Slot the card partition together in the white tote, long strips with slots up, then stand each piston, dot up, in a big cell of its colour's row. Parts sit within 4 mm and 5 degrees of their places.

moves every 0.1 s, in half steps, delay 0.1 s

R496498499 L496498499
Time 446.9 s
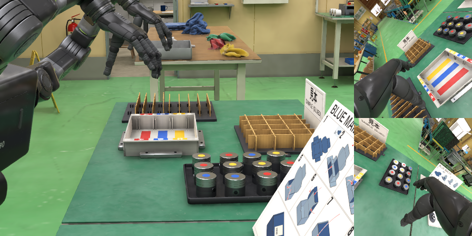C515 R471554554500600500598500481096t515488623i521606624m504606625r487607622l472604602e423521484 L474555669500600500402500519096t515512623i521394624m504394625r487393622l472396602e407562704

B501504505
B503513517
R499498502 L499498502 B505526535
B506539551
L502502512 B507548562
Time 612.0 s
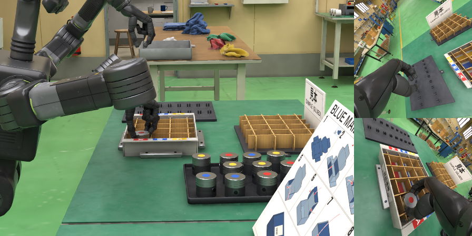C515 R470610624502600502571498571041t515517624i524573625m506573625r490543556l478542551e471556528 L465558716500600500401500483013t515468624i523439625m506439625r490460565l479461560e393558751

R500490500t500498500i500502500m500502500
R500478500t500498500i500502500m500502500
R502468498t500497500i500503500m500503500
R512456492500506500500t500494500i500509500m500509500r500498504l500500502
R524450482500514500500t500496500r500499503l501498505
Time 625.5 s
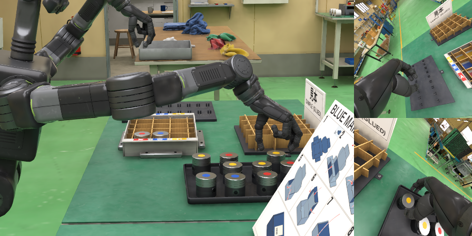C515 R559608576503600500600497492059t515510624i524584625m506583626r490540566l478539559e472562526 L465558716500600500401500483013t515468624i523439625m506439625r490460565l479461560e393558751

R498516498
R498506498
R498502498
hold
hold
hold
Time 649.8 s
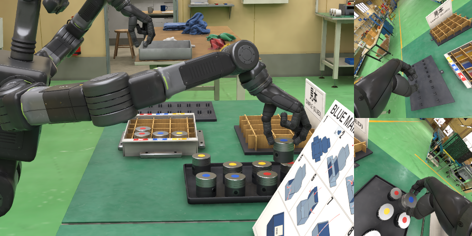C515 R556593550503600500600497502041t515517624i524573625m506573625r490541557l478541552e462560511 L465558716500600500401500483013t515468624i523439625m506439625r490460565l479461560e393558751

R423498594500476502500r500502499
R423498594500478502500e496490498
R423498594502476502500t501513498e498486502
R421500594502476502500t501512498i500493499m500494498
R422496592502476500500t501511498i500494499m500495498
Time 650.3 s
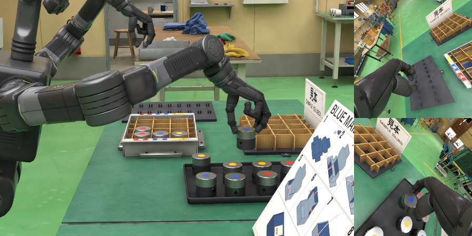C515 R535593575503600500597497524041t515518625i524574625m506573625r490543556l478542551e460558509 L465558716500600500401500483013t515468624i523439625m506439625r490460565l479461560e393558751

R422498592500476500500t501510498
R424498592500476502500
R423498592500476502500t501513498
R423498592500476502500t501515498i499493499m500494499
R422498592502476500500i499492499e522478540
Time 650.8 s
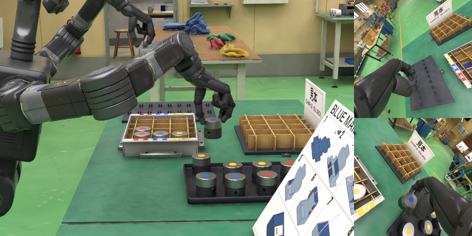C515 R516593599503600500590498544041t515517624i524573625m506573625r490543556l478542551e464556515 L465558716500600500401500483013t515468624i523439625m506439625r490460565l479461560e393558751

R424498590502478500500e522476544
R422498590500478500500m500493498
R423498592500476502500t502513498i499493499m500494498
R422500590500476502500t502511498
R426504584502478500500t501510499i499494499m500495499
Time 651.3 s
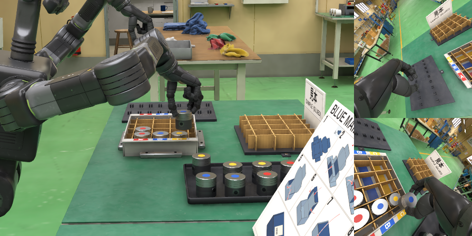C515 R496593622502600501579498561040t515518624i524574626m506573625r490543556l478542551e470551529 L465558716500600500401500483013t515468624i523439625m506439625r490460565l479461560e394558751

R436506572502482500500t501509499i499495499m500496499
R452512554502486500500
R466516536500490500500
R482514520500494500500t500511498
R492506508t500512498i499494499m500495499
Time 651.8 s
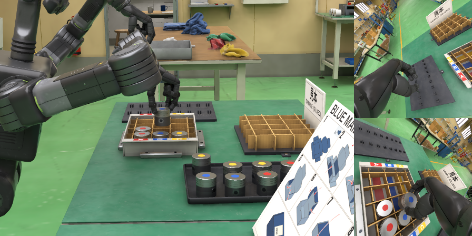C515 R484596637502600501571498571041t516517625i524573626m506573625r490543556l478542551e474550540 L465558716500600500401500483013t515468624i523439625m506439625r490460565l479461560e394558751

hold
R498498496t501512498
hold
hold
R500506498
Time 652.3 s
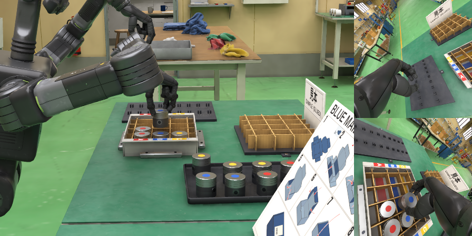C515 R483597637502600501570498571041t515518624i524574626m506573625r490543556l478542551e474550540 L465558716500600500401500483013t515468624i523439625m506439625r490460565l479461560e394558751

R500514496
R498520496
R498518496
R498520498e502506502
R498524498e502506502
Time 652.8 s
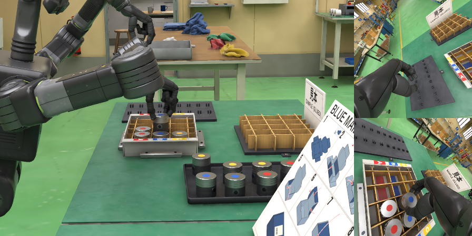C515 R483601637502600501570498571041t515518624i524574626m506573625r490543556l478542551e475553540 L465558716500600500401500483013t515468624i523439625m506439625r490460565l479461560e393558751

R496528498
R496530498
R498526498
R498520498
R498514498
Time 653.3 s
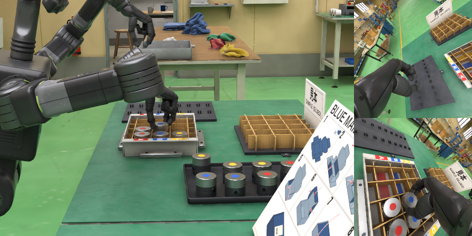C515 R483608637502600501570498571041t515518624i524574626m506573625r490543556l478542551e476556540 L465558716500600500401500483013t515468624i523439625m506439625r490460565l479461560e393558751

R498506498
hold
hold
hold
Rt501509499i499495499m500496499
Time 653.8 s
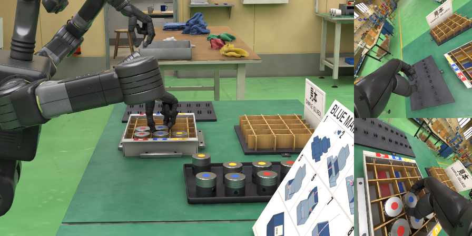C515 R483610637502600501570498571041t515518624i524574626m506573625r490543556l478542551e476556540 L465558716500600500401500483013t515468624i523439625m506439625r490460565l479461560e393558751

R500498498t500503500i500498500m500499500
R500494498t500499500i500501500m500501500
R500490500t500499500i500501500m500501500
R500478500t500498500i500502500m500502500
R502466498t500498500i500503500m500503500
R506454484502506500500t500494500i500508500m500508500r500500503l501498502
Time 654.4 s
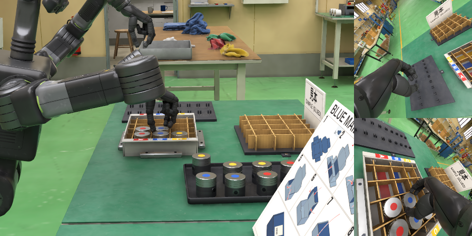C515 R483607637502600501570498571044t515516624i524575626m506575626r490543556l478542551e476555540 L465558716500600500401500483013t515468624i523439625m506439625r490460565l479461560e393558751

R514448466500512500500i500508500m500508500r500499504l501498503
R524454436500524500500r500498507l500498506
R534468412500532500500l500499505
R539482396500538500500r499500503
R541490392500540500500r500500502e464502426
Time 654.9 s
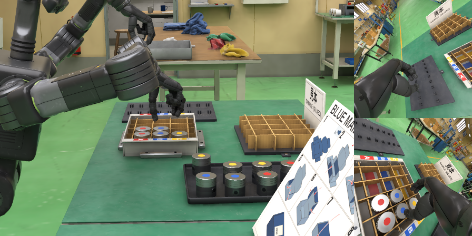C515 R489597624502600502582497557058t515510624i524584626m506584626r490541563l478539557e470552527 L465558716500600500401500483013t515468624i523439625m506439625r490460565l479461560e393558751

R541496392500542500500r500500502l501500502e460504430
R541498392500542500500e460508436
R541498394500540500500e460512440
R543498394500540500500r500499501
R541502392498540500500
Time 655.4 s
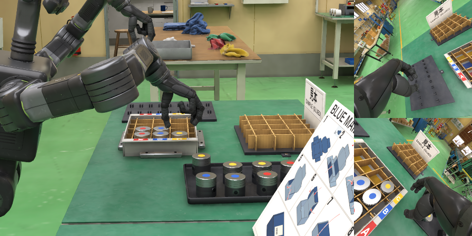C515 R499597600502600501596498529059t515510624i524584626m506584626r490541565l479539559e462553513 L465558716500600500401500483013t515468624i523439625m506439625r490460565l479461560e394559751

R541508394498540500500
R536514408500534500500
R530522424500530500500
R520528450498520498500
R510528472498512498500
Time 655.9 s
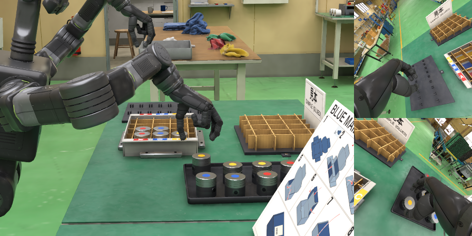C515 R510601575502600501600498495059t515510624i524584626m506584626r490540566l479539559e453560502 L465558716500600500401500483013t515468624i523439625m506439625r490460565l479461560e394558751

R502518490
hold
hold
hold
R498504500
R498514500
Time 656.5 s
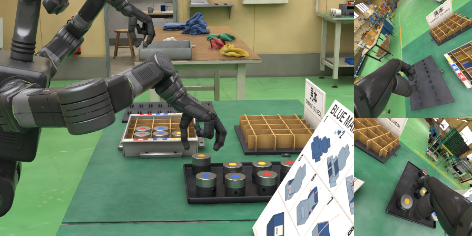C515 R511604572503600500600497492059t515510624i524584626m506584626r490540566l479539559e453561501 L465558716500600500401500483013t515468624i523439625m506439625r490460565l479461560e394558751

R498524500
R498526498
R498524498
R498516498
R498508500
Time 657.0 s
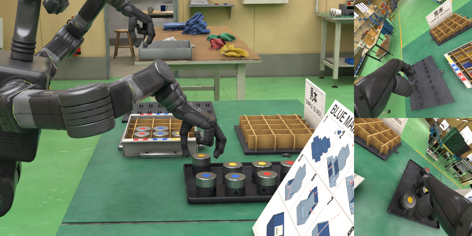C515 R511610572503600500600497492059t515510624i524584626m506584626r490540566l479539559e453563501 L465558716500600500401500483013t515468624i523439625m506439625r490460565l479461560e394558751

hold
hold
hold
Rt500506500i500495500m500494500
Rt500511500i500490500m500489500
Rt500503500i500499500m500498500
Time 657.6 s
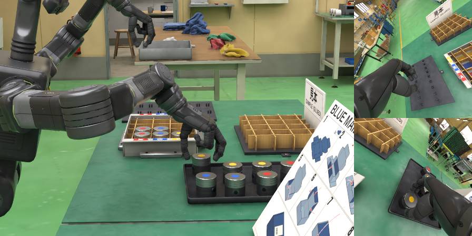C515 R511611572503600500600497492049t515515624i524580626m506579626r490540566l479539559e453564501 L465558716500600500401500483013t515468624i523439625m506439625r490460565l479461560e394558751

Rt500508499i499497499m500496499r500501498l500500499
Rt500498500i500496500r500501500l500500501
Rt500504499i500494499m500495499l500500499
Rt500508499i500493499m500494499r500500498l500501498
Rt501515498i499494499m500493499l501500497
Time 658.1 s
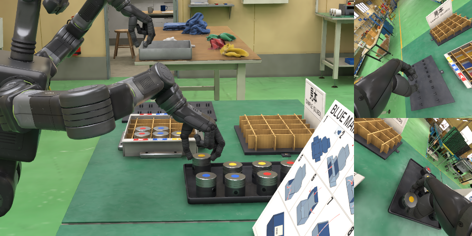C515 R511611573503600500600497492043t515517624i524575625m506575625r490541566l479539559e453564501 L465558716500600500401500483013t515468624i523439625m506439625r490460565l479461560e394558751

R498490498r500500497l501500497
R498476498t501515497i499493499r500500497l501500498e498484502
R498456498m500492498l500500498
R498438500r500500497l500500498
R496430514500494500500r500500497l500500498
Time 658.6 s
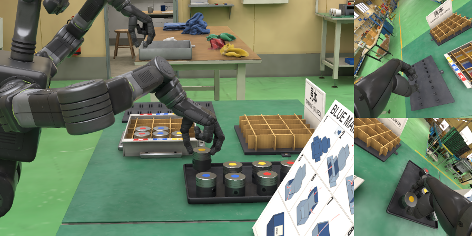C515 R511604572503600500600497492040t515519624i524575625m506574625r490541561l479539555e452560501 L465558716500600500401500483013t515468624i523439625m506439625r490460565l479461560e394558751

R490432542500484500500
R484448568500474500500t501514498r500501497l500501498
R480468586500466500500
R479486594500464500500
R477494596500462500500m500493498r499501499l500501499e534480546
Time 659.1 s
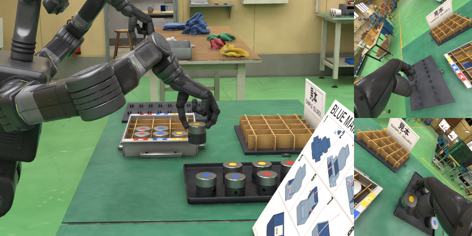C515 R508593589503600500599497514040t515519624i524574625m506574625r491541557l479540552e459555509 L465558716500600500401500483013t515468624i523439625m506439625r490460565l479461560e394558751

R477496596500462500500
R479496594500462500500
R479498594502462500500r500501499l500501499
R479498594502462500500
R479498594502464500500
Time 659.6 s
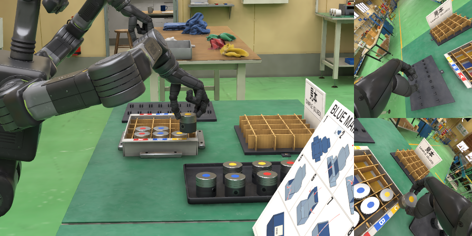C515 R502593613502600501589498546040t515519624i524574625m506574625r490543556l478542551e467552523 L465558716500600500401500483013t515468624i523439625m506439625r490460565l479461560e393558751

R477500594502464500500e530492564
R478504588502466500500
R482506576502468500500
R486512558502476500500
R490516538500484500500
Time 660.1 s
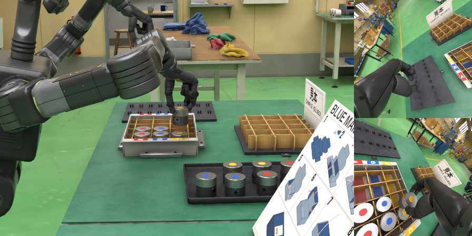C515 R497595634501600502573498569040t515519624i524575625m506574625r490543556l478542551e474552537 L465558716500600500401500483013t515468624i523439625m506439625r490460565l479461560e393558751

R492514520500492498500
hold
R498500500502498500500
hold
hold
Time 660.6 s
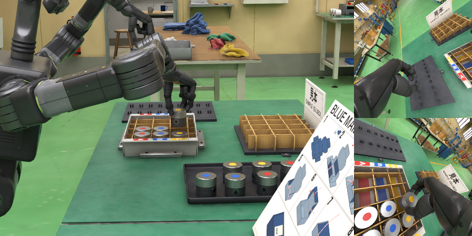C515 R497597637502600502570498572040t515519624i524574625m506574625r490543556l478542551e475553539 L465558716500600500401500483013t515468624i523439625m506439625r490460565l479461560e393558751

hold
hold
R498496496
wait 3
R498506496
R498516496
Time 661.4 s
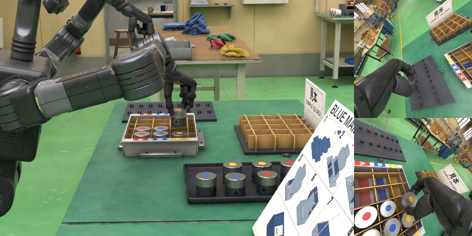C515 R497597637502600502570497572040t515519624i524574625m506574625r490543556l478542551e475553539 L465558716500600500401500483013t515468624i523439625m506439625r490460565l479461560e393558751

R498522496
R498518498
R498520498
R496526498
R496530498
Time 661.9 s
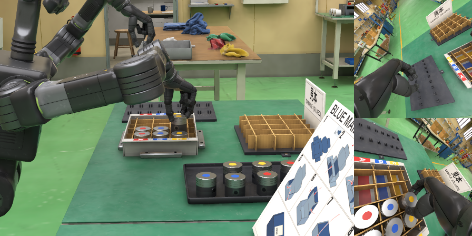C515 R497602637501600502570498572040t515519624i524574625m506574625r490543556l478542551e475555538 L465558716500600500401500483013t515468624i523439625m506439625r490460565l479461560e393558751

R498528498
R498524498
R498520498
R498512498
R498508498
